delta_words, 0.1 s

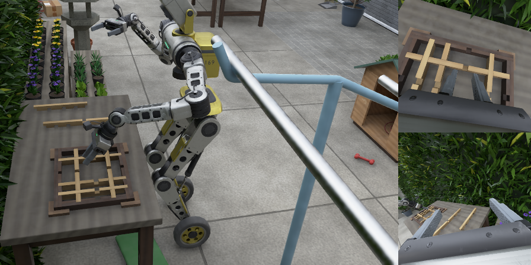R -426 746 2037, -60 7 -80, -79 6 61, 110. L -347 966 1280, -57 81 -15, -26 0 96, 34. Base. Camera 1047, 4 54 84, 100 -8 0

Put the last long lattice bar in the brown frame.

R right 0 L left 21 away 62 tipaway 0 B500500500
